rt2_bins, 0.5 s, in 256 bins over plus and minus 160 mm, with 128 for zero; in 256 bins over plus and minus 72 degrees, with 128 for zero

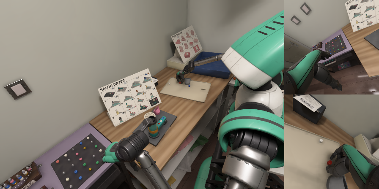R 567 -531 21, 0 0 -100, 92 -39 0, 14, tips 15 26 124, 15 67 125, 6 44 74, -10 40 66, -21 40 59. L 445 429 278, 0 0 -100, -100 0 0, 96, tips 15 12 123, 21 -106 124, 4 -106 125, -13 -107 122, -28 -104 102. Base. Camera 164 602 799, 49 -64 -59, -84 -52 -15

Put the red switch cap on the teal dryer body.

0 128 127 127 128 128 128 249 128 133 128 128 122 128 128 128 128 128 128 128 128 128 128 128 128 128 128 128 128 0 128 128 128 128 128 128 128 128 128 128 128 128 128 128 128 128 128 128
